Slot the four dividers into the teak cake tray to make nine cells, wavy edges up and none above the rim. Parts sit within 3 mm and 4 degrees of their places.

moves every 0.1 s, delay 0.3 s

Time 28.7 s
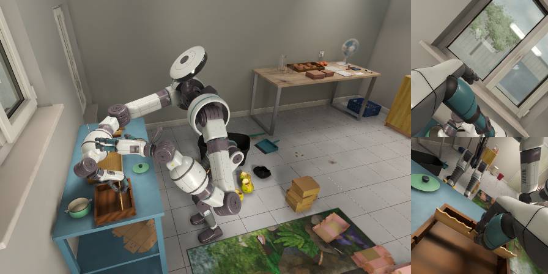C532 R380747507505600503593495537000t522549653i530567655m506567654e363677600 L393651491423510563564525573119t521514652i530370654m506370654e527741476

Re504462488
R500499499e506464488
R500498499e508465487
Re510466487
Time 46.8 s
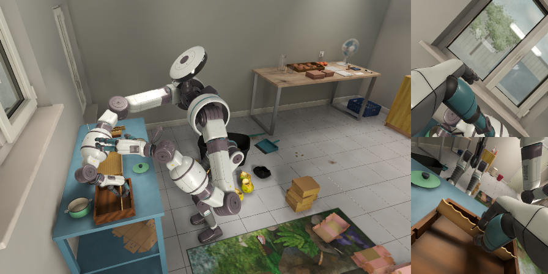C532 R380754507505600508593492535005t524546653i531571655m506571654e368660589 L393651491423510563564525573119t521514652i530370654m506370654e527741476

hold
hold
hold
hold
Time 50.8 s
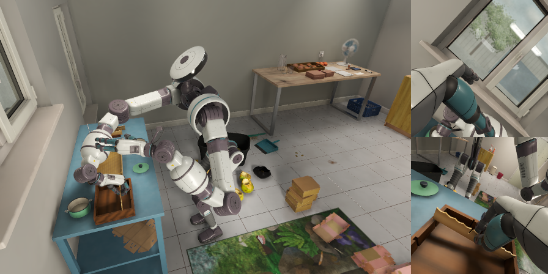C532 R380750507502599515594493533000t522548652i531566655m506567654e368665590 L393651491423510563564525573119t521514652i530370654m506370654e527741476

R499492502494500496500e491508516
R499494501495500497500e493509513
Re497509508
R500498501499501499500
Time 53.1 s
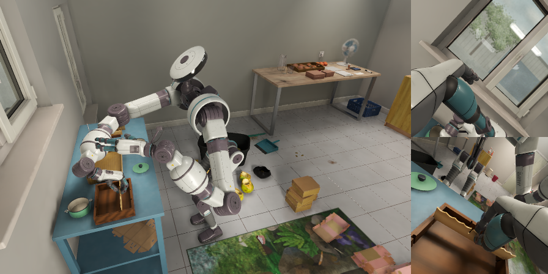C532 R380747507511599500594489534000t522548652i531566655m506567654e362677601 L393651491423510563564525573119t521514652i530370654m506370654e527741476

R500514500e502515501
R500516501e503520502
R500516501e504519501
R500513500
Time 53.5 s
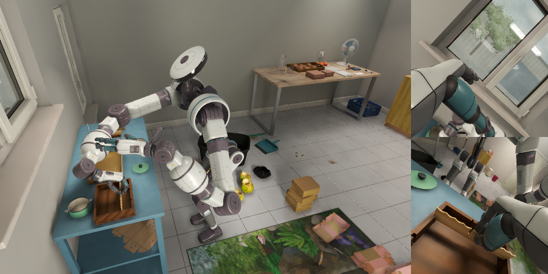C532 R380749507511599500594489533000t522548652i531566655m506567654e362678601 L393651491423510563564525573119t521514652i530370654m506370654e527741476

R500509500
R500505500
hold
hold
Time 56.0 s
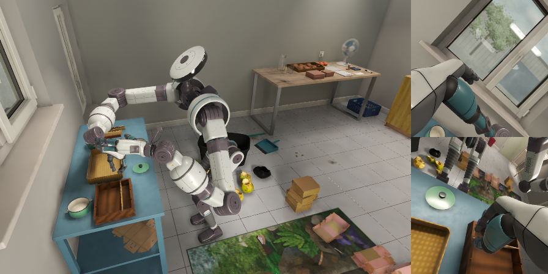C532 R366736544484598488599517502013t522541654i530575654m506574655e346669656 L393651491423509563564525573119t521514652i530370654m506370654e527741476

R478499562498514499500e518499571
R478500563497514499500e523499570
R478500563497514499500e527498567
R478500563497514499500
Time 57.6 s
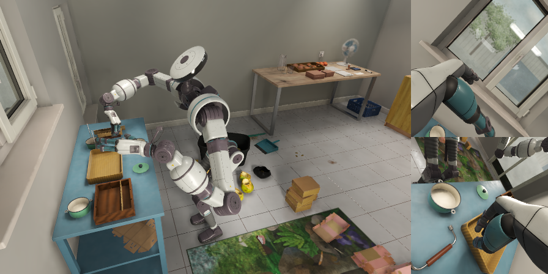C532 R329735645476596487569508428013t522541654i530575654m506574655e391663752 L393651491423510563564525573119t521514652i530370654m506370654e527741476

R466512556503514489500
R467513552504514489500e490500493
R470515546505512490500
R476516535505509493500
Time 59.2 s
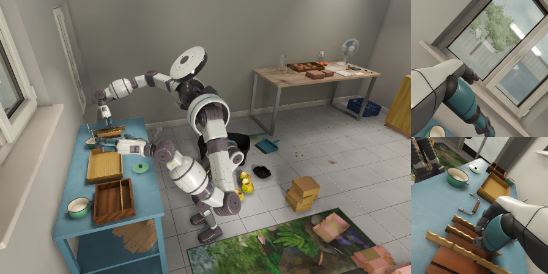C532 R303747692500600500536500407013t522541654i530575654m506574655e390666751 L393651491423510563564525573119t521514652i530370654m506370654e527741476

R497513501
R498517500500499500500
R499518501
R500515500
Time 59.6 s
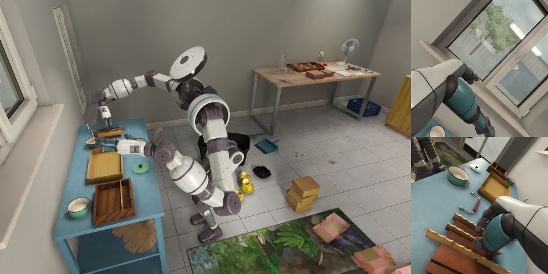C532 R302749693499600500537500407013t522541654i530575654m506574655e389667751 L393651491423510563564525573119t521514652i530370654m506370654e527741476

R500509500
R501505500
R500502500
hold
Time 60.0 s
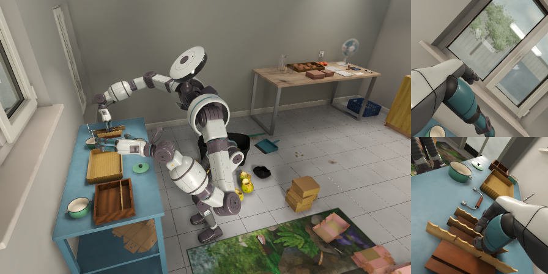C532 R301755693500600500537500407013t522541654i530575654m506574655e387669749 L393651491423510563564525573119t521514652i530370654m506370654e527741476

hold
hold
hold
hold
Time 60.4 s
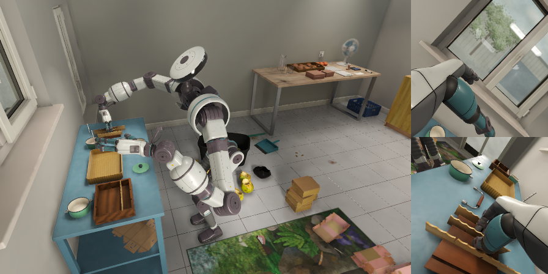C532 R301757693500600500538500407013t522541654i530575654m506574655e387669749 L393651491423510563564525573119t521514652i530370654m506370654e527741476

Rt500501500i500501501m500499500
Rt500505500i500497501m500495500
R500501501t500506500i500495500m500494500
Rt499506500i500493500m500494500
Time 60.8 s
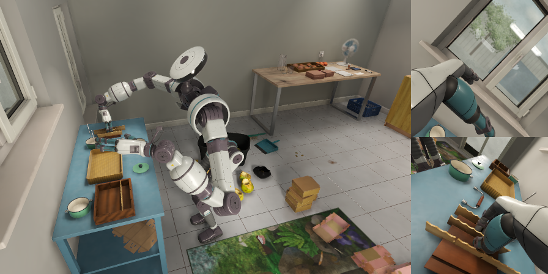C532 R301757693500600500537500407013t522541654i530575654m506574655e387669749 L393651491423510563564525573119t521514652i530370654m506370654e527741476

Rt499506499i500493499m500494499
Ri500494499m500499499
R499500500t501508497i499495498m500496498
Rt502517494i499490496m501494497
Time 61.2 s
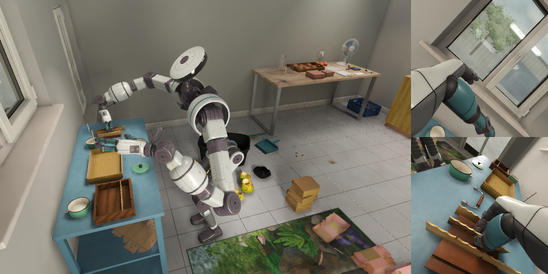C532 R301757693499600500538500407004t522546654i530571655m506570655e387669749 L393651491423510563564525573119t521514652i530370654m506370654e527741476

Rt503523491i499486494m501491496
Rt504522491
hold
hold
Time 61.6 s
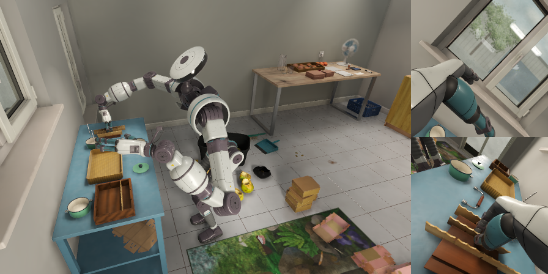C532 R301757693500600500538500407000t521549653i530568655m506568655e387669749 L393651491423510563564525573119t521514652i530370654m506370654e527741476

Rt504521492i500488495
hold
hold
hold
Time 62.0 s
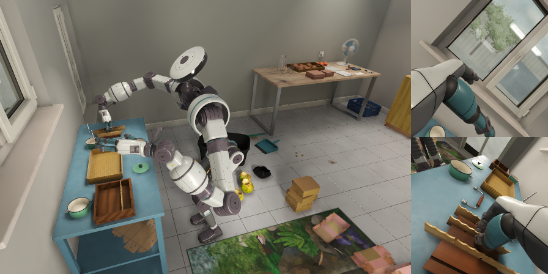C532 R301757693500600500538500407000t522550653i530567655m506568655e387669749 L393651491423510563564525573119t521514652i530370654m506370654e527741476

hold
hold
hold
R500498500
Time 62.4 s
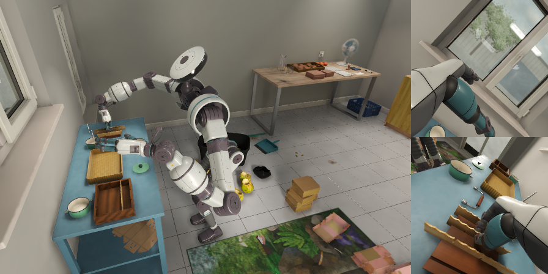C532 R301757693500600500538500407000t522550653i531568655m506568655e387669749 L393651491423510563564525573119t521514652i530370654m506370654e527741476

R500495500
R500487500
R501478500
R501469499
R503465497500500501500
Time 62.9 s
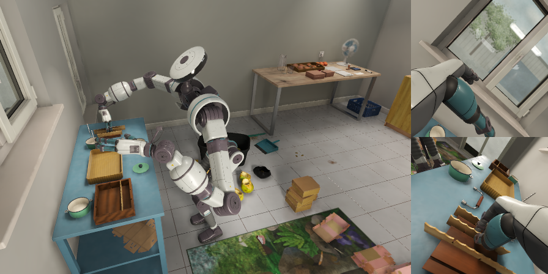C532 R301756693500600500537500407000t522550653i531568655m506568655e387669749 L393651491423510563564525573119t521514652i530370654m506370654e527741476

R508466494499500502500
R516470489498500503500
R526475480498500505500
R536481471497500507500
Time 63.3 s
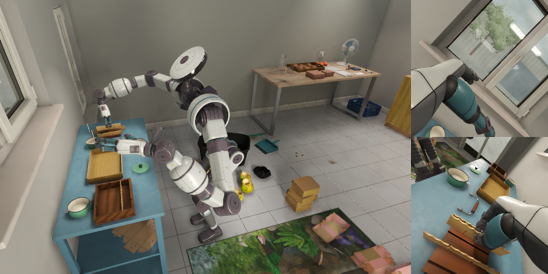C532 R301745692499600500537501407000t522550653i531568655m506568655e390666751 L393651491423510563564525573119t521514652i530370654m506370654e527741476

R544484461496500508500
R547484455495500509500
R546485450495500509500
R543487447495500508500
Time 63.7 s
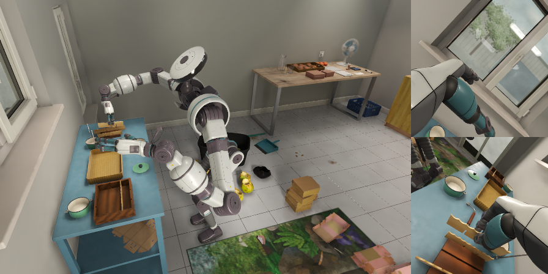C532 R313734683490599497537501407000t522550653i531568655m506568655e399663758 L393651491423510564564525573119t521514652i530370654m506370654e527741476

R538490444495500507500
R534492443496500505500
R530495442497500503500
R527498441e477501488
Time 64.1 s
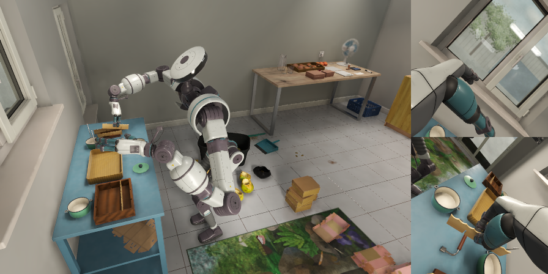C532 R331728663478597492537501407000t522550653i531568655m506568655e410661765 L393651491423510563564525573119t521514652i530370654m506370654e527741476

R524500439e469501482
R521500438
R519502438
R516500438498500500500
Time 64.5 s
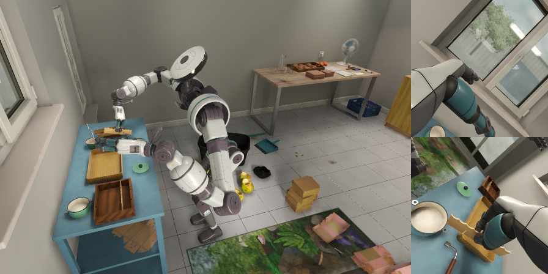C532 R343726639474596490536500407000t522550653i531568655m506568655e406661763 L393651491423510563564525573119t521514652i530370654m506370654e527741476

R514501437
R513501437e456503459
R511501436
R510500436
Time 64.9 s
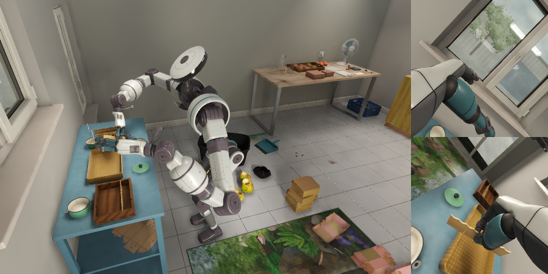C532 R349727618474596489536500407000t522550653i531568655m506568655e390663752 L393651491423510563564525573119t521514652i530370654m506370654e527741476

R509500435
R509500435e462505444
R509500435499500500500e465502441
R508501436e469502439
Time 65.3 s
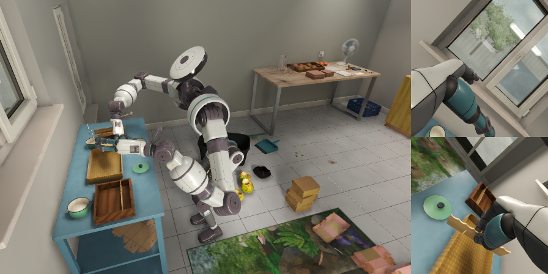C532 R355727589474596489536499407000t522550653i531568655m506568655e372665733 L393651491423510563564525573119t521514652i530370654m506370654e527741476

R508503436500500499500e473506438
R509506436500500497500e477508435
R509509436501501495500e480507433
R510513436502501493500e484508431
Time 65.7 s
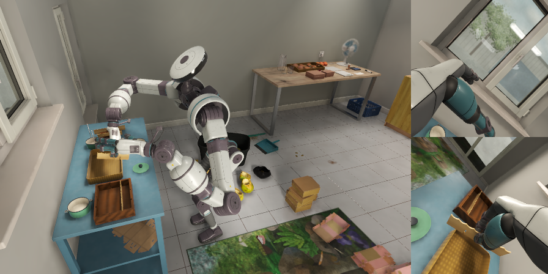C532 R358727563474596489536499407000t522550653i531568655m506568655e357666709 L393651491423510563564525573119t521514652i530370654m506370654e527741476

R510514437503500492500e489511431
R511515438503500491500e493511432
R512517444503500491500
R512519452503500492500
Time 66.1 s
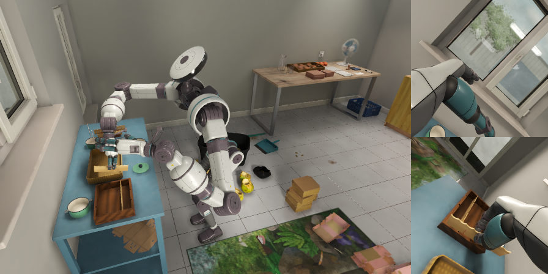C532 R362730541481598491535499406000t522550653i531568655m506568655e348669682 L393651491423510563564524573119t521514652i530370654m506370654e527741476

R509518463502500493500
R507518474502500495500
R504515486501500497500
R502509493
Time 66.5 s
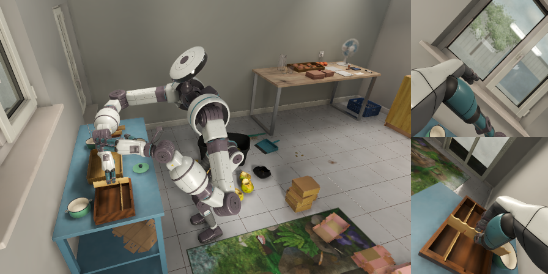C532 R368738516495600497535499407000t522550653i531568655m506568655e347674656 L393651491423510563564525573119t521514652i530370654m506370654e527741476

hold
hold
hold
R500502501498500499500
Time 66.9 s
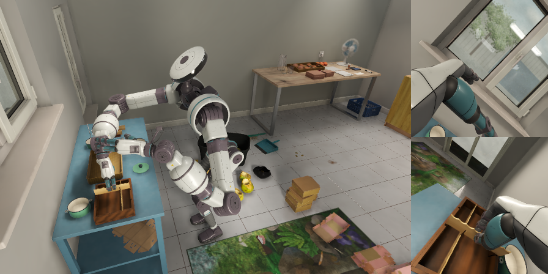C532 R370743510499600499535499407000t522550653i531568655m506568655e348679647 L393651491423510563564525573119t521514652i530370654m506370654e527741476

R500505501497500499500
R500507502497499499500
R501507501497499499500
R500507500
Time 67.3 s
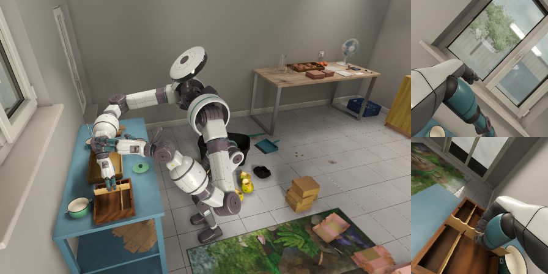C532 R370743511499600497535498407000t522550653i531568655m506568655e348679648 L393651491423510563564525573119t521514652i530370654m506370654e527741476

R500507500
R500505500
R501504500
hold
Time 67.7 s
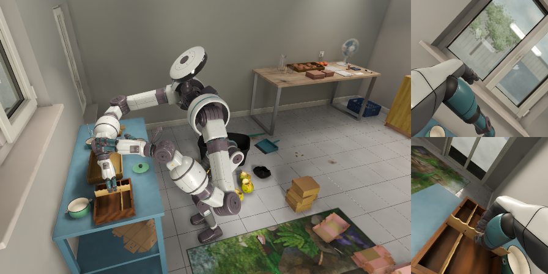C532 R370746511500600494536494407000t522550653i531568655m506568655e348683650 L393651491423510563564525573119t521514652i530370654m506370654e527741476

hold
hold
R499501500
R499503500
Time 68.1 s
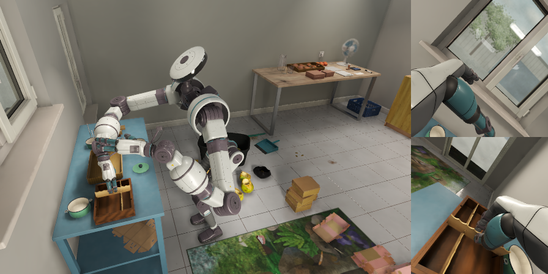C532 R370747511500600494536494407000t522550653i531568655m506568655e349684650 L393651491423510563564525573119t521514652i530370654m506370654e527741476

R499507501499500500500
R500510501
R500514501e502505500
R500516500e502505498
R500516500
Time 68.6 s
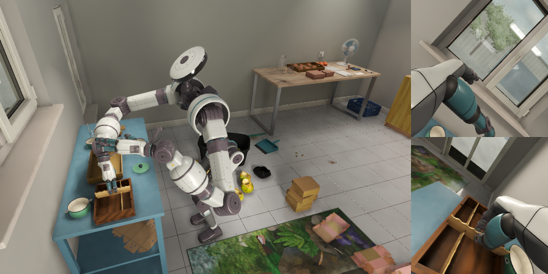C532 R370749511500600493536494407000t522550653i531568655m506568655e349685650 L393651491423510563564525573119t521514652i530370654m506370654e527741476

R500515500
R500508500
R500504500
hold
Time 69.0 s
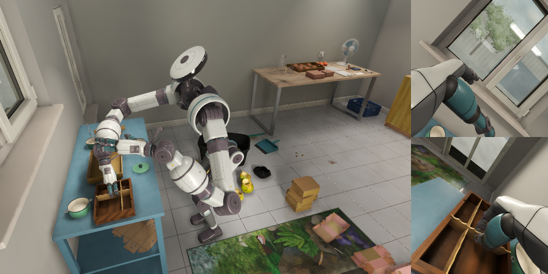C532 R370755511501600493536494407000t522550653i531568655m506568655e350687650 L393651491423510563564525573119t521514652i530370654m506370654e527741476

hold
hold
Rt503516494i499491496m500494497
R500500500t501505498i500497499m500498499
Rt500499500i500501500m500501500
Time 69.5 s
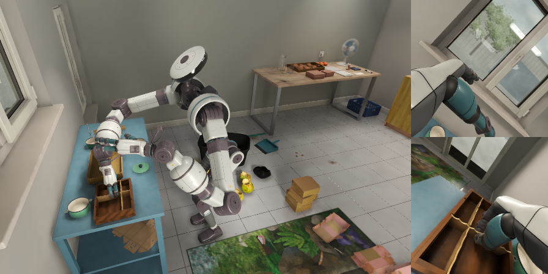C532 R370757511500600493536493407000t522550653i531568655m506568655e350689650 L393651491423510563564525573119t521514652i530370654m506370654e527741476

R500499500
R500497500m500501500
R499494500t500499500i500501500
R499486500t500497500i500503500m500503500
R499479500t500494500i500506500m500505500
R499473503499500501500i500504500
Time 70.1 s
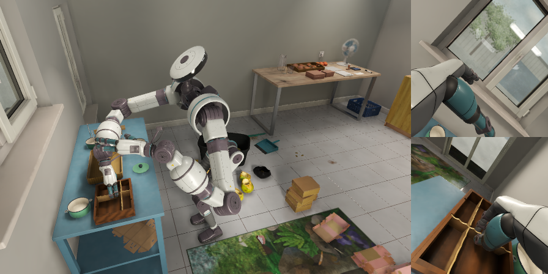C532 R370756511500600493536493407001t522548653i531570655m506569655e350688650 L393651491423510563564525573119t521514652i530370654m506370654e527741476

R498474508499500502500i499502500m500502499
R495478517498500504500e495483520
R491483527498500506500
R487487540497500508500
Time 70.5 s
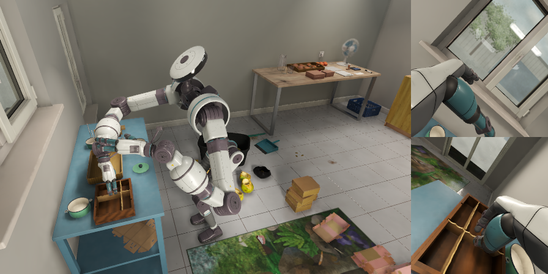C532 R369749511500600493536493407011t522543653i531575655m506574655e349685651 L393651491423510563564525573119t521514652i530370654m506370654e527741476

R485488549497500510500
R483488557497501510500e504487562
R483488560497501510500e508486565
R482490562497500509500e513488567
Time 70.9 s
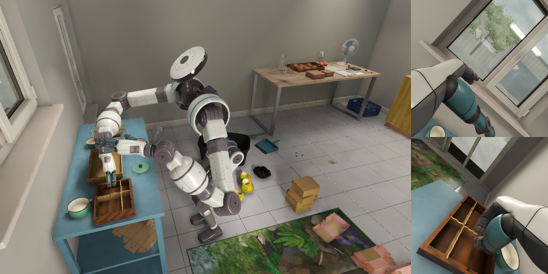C532 R366741521492599489537493407012t522542653i530575655m506574654e347679663 L393651491423510563564525573119t521514652i530370654m506370654e527741476

R483492562498500508500e517490565
R482495561499500506500e520491563
R482497561500500504500e523492561
R481499562e526492558
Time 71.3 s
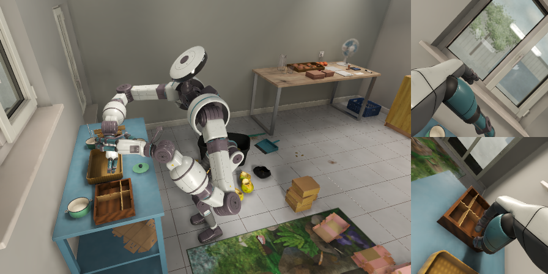C532 R359736545477596484537493407012t522542653i530575655m506574654e351674689 L393651491423510563564525573119t521514652i530370654m506370654e527741476

R481499562e528492553
R481500561502500499500e529492550
R482501561e532495549
R481501561e534493547
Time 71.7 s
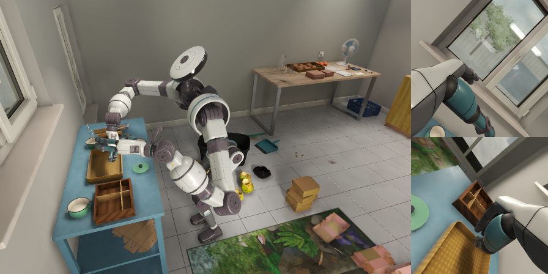C532 R352735566471594483537494407012t522542653i530575655m506574654e360671715 L393651491423510563564525573119t521514652i530370654m506370654e527741476

R481501562
R480500562502500500500
R481500561
R480500561
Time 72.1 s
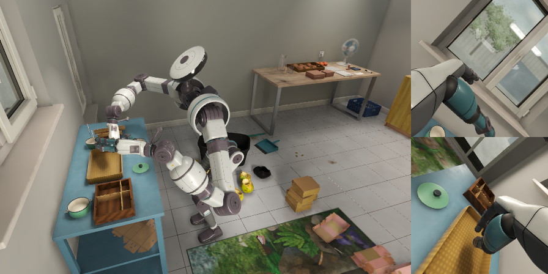C532 R345735591471594483537495407012t522542653i530575655m506574654e374668735 L393651491423510563564525573119t521514652i530370654m506370654e527741476

R480501561
R479500561
R479501561502500500500
R477500560
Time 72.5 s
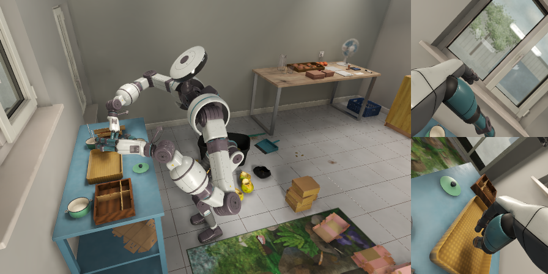C532 R337735616471594484538496407012t522542653i530575655m506574654e388666750 L393651491423510563564525573119t521514652i530370654m506370654e527741476

R477501559502500499500
R476502559502501498500
R475504559503501496500
R473507559504500494500
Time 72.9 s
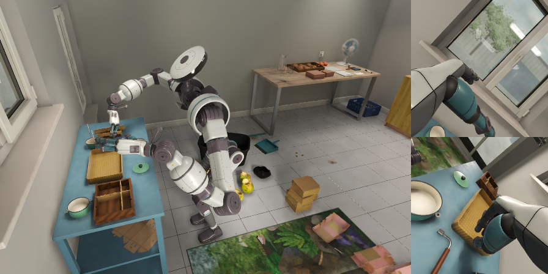C532 R328735644471595485538497407012t522542653i530575655m506574654e401664759 L393651491423510563564525573119t521514652i530370654m506370654e527741476

R472510557505500492500e492500496
R470512556505500490500e483501490
R469512554506500489500
R470514550506500489500
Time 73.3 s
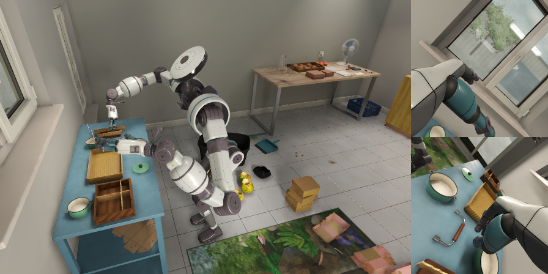C532 R318736668476596488537498407012t522542653i530575655m506574654e405663762 L393651491423510563564525573119t521514652i530370654m506370654e527741476

R473516543506500490500
R479518533506500491500
R484518523505500493500t499499500
R490514513
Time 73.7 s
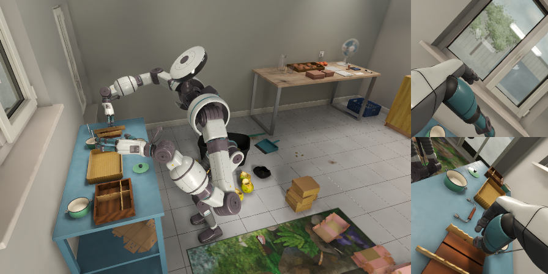C532 R306741690490599493537498407012t522542653i530575655m506574654e398664757 L393651491423510563564525573119t521514652i530370654m506370654e527741476

R495509506
R499504501502500500500
hold
hold
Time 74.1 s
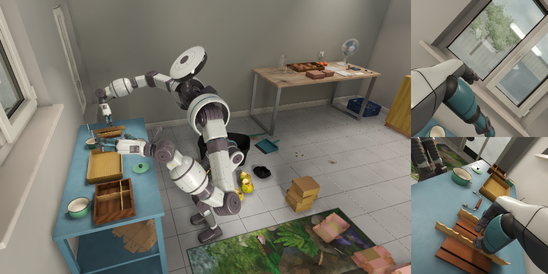C532 R300748701500600498537498407013t521542653i530575655m506574654e390667751 L393651491423510563564525573119t521514652i530370654m506370654e527741476

hold
R500501501500501500500
R500502501
R499505502
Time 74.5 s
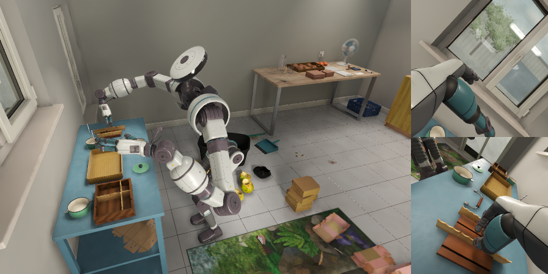C532 R299749702500600500538500407013t521541653i530575655m506574654e389668751 L393651491423510563564525573119t521514652i530370654m506370654e527741476

R499509502500501500500
R499514502
R500516502
R500516501
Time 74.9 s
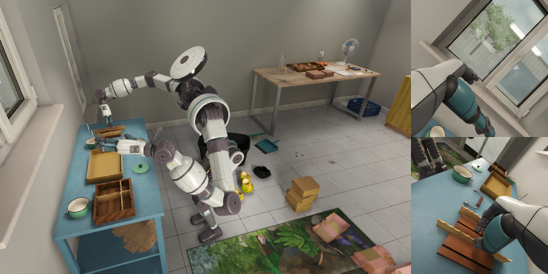C532 R299750702500600500537500407013t521541653i530575655m506574654e389668751 L393651491423510563564525573119t521514652i530370654m506370654e527741476

R500514500
R500509499501500500500
R500505499
hold
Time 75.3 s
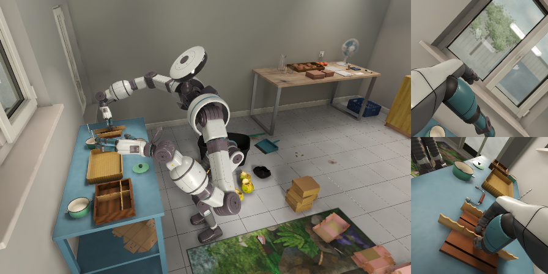C532 R299756703500600500536500407013t521541653i530575655m506574654e389670750 L393651491423510563564525573119t521514652i530370654m506370654e527741476

hold
hold
Rt500502501i500496500m500497501
Rt500504501i500494500m500496501
